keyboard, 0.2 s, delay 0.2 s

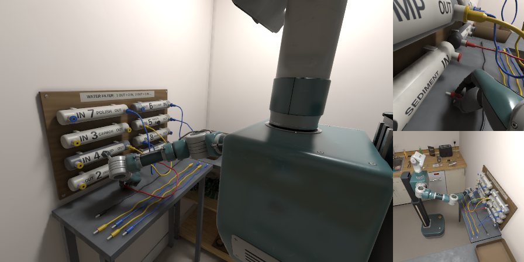R -320 491 750, -42 88 22, 49 1 87, 2, tips 16 34 125, 16 58 125, 7 45 63, -10 42 56, -22 42 51. Base. Camera 505, 1 27 96, 100 -5 0

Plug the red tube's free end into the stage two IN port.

> x2 thumb 0 -7 3 index 0 6 2 middle 0 -1 2 ring 0 0 2 little 1 0 1
